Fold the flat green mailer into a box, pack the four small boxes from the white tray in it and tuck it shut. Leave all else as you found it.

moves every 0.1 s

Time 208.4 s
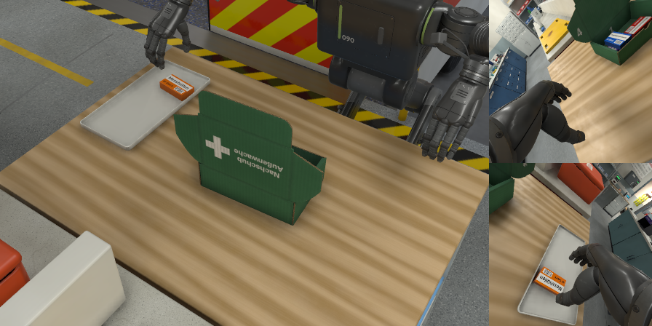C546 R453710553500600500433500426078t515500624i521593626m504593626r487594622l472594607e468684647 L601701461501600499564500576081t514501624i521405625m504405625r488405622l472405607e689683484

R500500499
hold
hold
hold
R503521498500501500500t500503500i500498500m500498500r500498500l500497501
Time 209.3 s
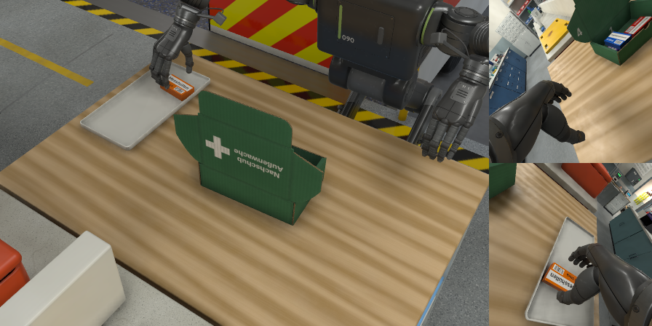C546 R454727551500600500432500426068t515505624i521589626m504588626r487589622l473588610e469686648 L601701461501600499564500576081t514501624i521405625m504405625r488405622l472405607e689683484

R500520501t500505500i500496500m500495500r500495500l500497500
R500508500t500504500i500496500m500495500r500495500l500496500
Rt500504500i500496500m500495500r500495500l500495500
Rt500504500i500495500m500495500r500495500
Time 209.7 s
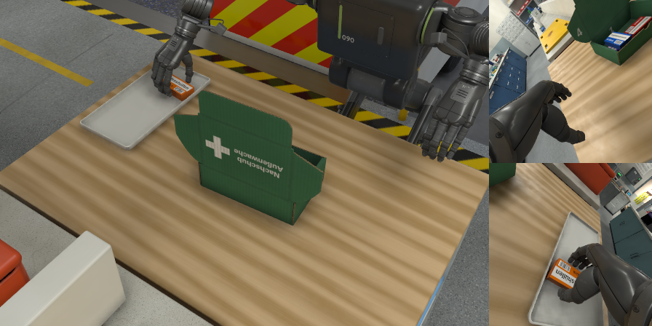C546 R454733551500600500432500426057t515510624i521584626m504582626r487583622l473582609e469686649 L601701461501600499564500576081t514501624i521405625m504405625r488405622l472405607e689683484

Rt500504500i500495500m500495500r500495500l500496500
Rt500504500i500495500m500494500r500495500l500495500
Rt500504500i500495500m500494500r500495500
Rt500504500i500495500m500494500r500495500l500496500
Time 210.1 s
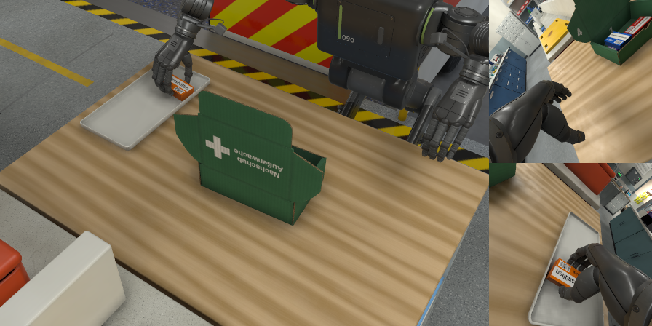C546 R454733551500600500432500426047t516514624i521578626m504576626r487576622l473576609e469686649 L601701461501600499564500576081t514501624i521405625m504405625r488405622l472405607e689683484

Rt499499500i500495500m500499500r500495500l499495500
Ri500494500r500495500
Rt499502500i500499500m500498499r500499500l500496500
Rt500509499i500499499m500497499r500499500
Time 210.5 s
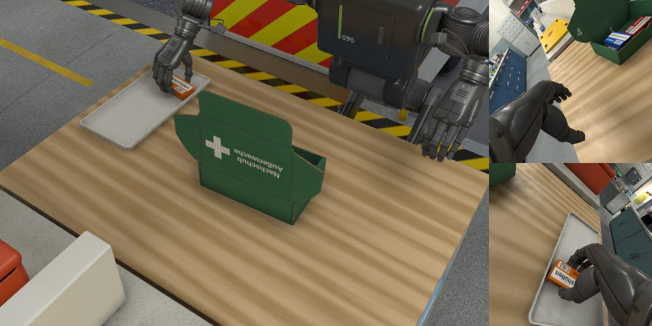C546 R454733551500600500432500426046t515512625i521573626m504574626r487572622l472571609e469686649 L601701461501600499564500576081t514501624i521405625m504405625r488405622l472405607e689683484

Rt501515498i500497499m500496499r500499500
Rt501516498i500494499m500496499
Rm500495499r501497499
Ri500492499m500494499l500499500
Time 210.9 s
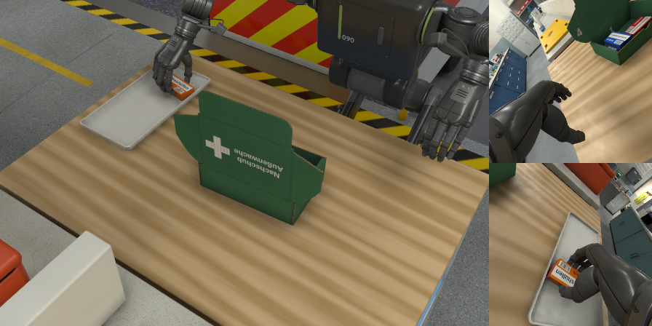C546 R454733551500600500432500426043t516516624i521574625m504574625r487573622l473570609e469686649 L601701461501600499564500576081t514501624i521405625m504405625r488405622l472405607e689683484

R502489497
R505472492
R511464480500498501500i499493499r500498500
R519471464501497501500e479484459
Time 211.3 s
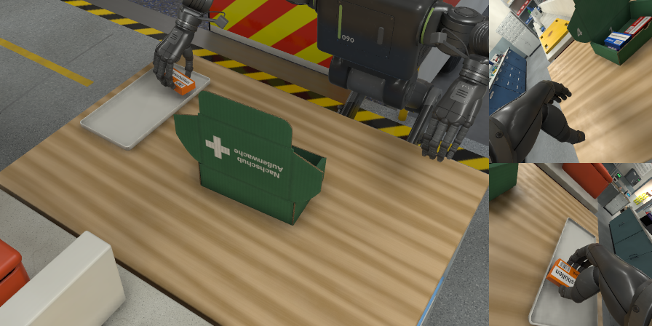C546 R456725548500600500433499426043t516515624i521573625m504573626r488572622l473569609e467685645 L601701461501600499564500576081t514501624i521405625m504405625r488405622l472405607e689683484

R525480452502496502500e476479445
R528481447502496502500e478475437
R528478449502495502500e484475438
R527473451502495502500
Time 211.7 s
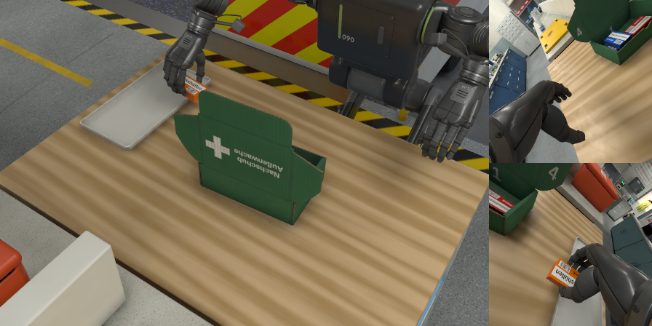C546 R466717529497600502437500422043t516516624i521573625m504573626r487572622l473569609e459676623 L601702461501600499564500576081t514501624i521405625m504405625r488405622l472405607e689683484

R526469453501495502500
R527467454500495501500
R527469454500495500500
R527471454499495500500e509478448
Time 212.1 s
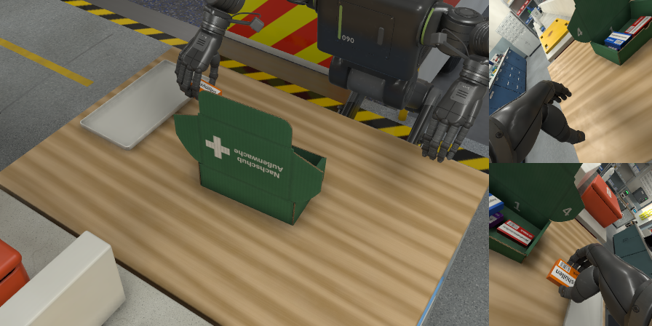C546 R476705511496600504442500418043t516516624i521573625m504573626r487572622l473569609e459667601 L601701461501600499564500576081t514501624i521405625m504405625r488405622l472405607e689683484

R528478452499496499500e512480449
R529486451498496499500e515485448
R531498451498496498500t499514498e515494450
R530507451498497498500e516499452
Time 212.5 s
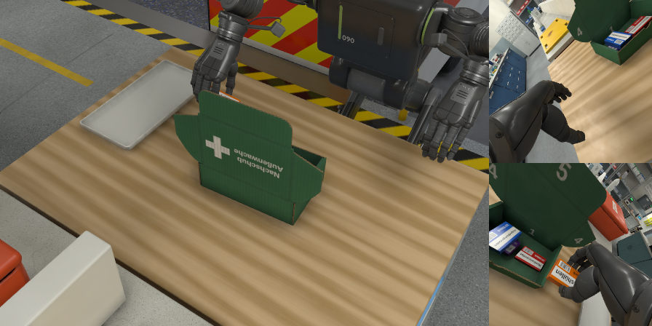C546 R487700492497600502447500415043t516516624i521573625m504573626r487572622l473569609e464661581 L601701461501600499564500576081t514501624i521405625m504405625r488405622l472405607e689683484

R529516452498498498500e518504453
R528522453498498498500e519508455
R522521465498499498500e515510466
R512511482
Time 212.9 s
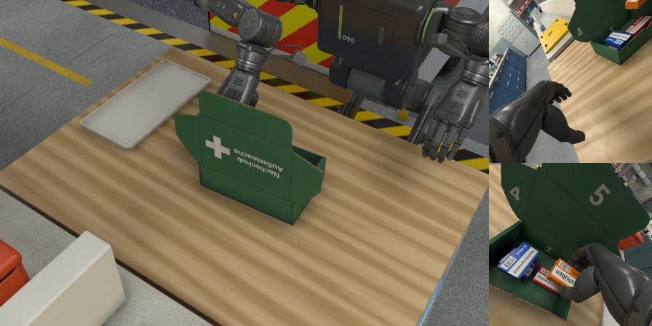C546 R498707474500600501449501414043t516516624i521573625m504573626r487572622l473569609e471664564 L601701461501600499564500576081t514501624i521405625m504405625r488405622l472405607e689682485

R503502496
hold
hold
hold
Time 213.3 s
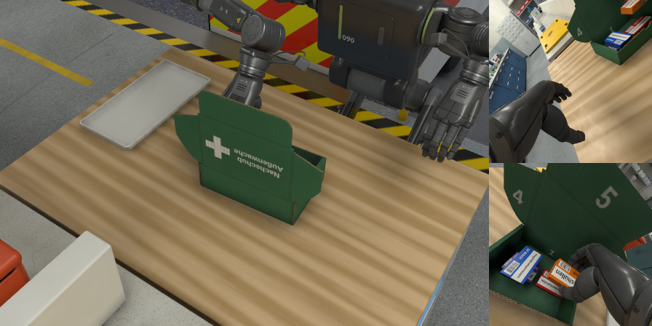C546 R499708472500600500449500414043t516516624i521573625m504573626r487572622l473569609e471664563 L601701461501600499565500576081t514501624i521405625m504405625r488405622l472405607e689682484

hold
hold
R499499502
hold
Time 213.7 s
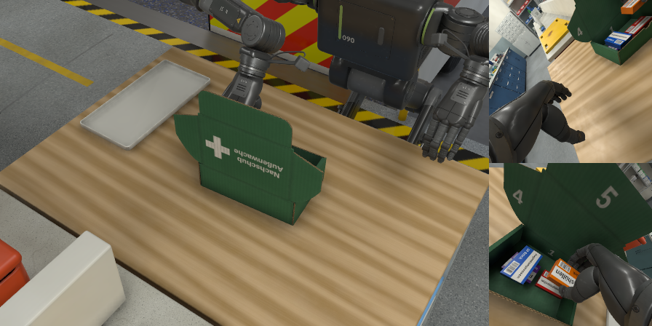C546 R499708472500600500449500414043t516516624i521573625m504573626r487572622l473569609e471664563 L601701461501600500564500576081t514501624i521405625m504405625r488405622l472405607e689682485

hold
hold
R499516501
R499532501
R499544501
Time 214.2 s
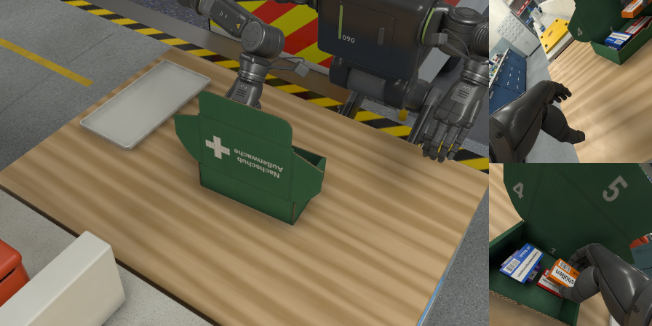C546 R499714472500600500449500414043t516516624i521573625m504573626r487572622l473569609e470667563 L601701461501600499564500576081t514501624i521405625m504405625r488405622l472405607e689682485

R499540501e497517498
R500531501
R500520501
R501509501t498514498i501494499
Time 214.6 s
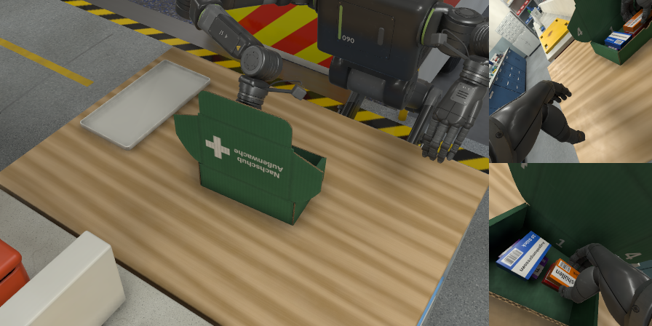C546 R498727472500600500449500414043t516516624i521573625m504573626r487572622l473569609e470673562 L601701461501600500564500576081t514501624i521405625m504405625r488405622l472405607e689683484

hold
hold
hold
Rt499507499i500497499m500497499r500499500
Rt501500500i499500500m500499500r500499500
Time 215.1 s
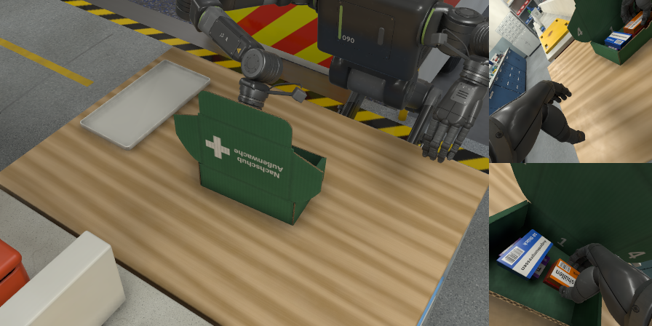C546 R499728472500600500449500414043t515515624i522573625m504573626r487573622l473569609e469673562 L601701461501600499564500576081t514501624i521405625m504405625r488405622l472405607e689683484

Rt500499500i500501500m500501500r500501500l500501500
Rt500499500i500502500m500502500r500502500l500502500
Rt500499500i500503500m500503500r500503500l500503500
R500495502t500498500i500503500m500503500r500503500l500504500
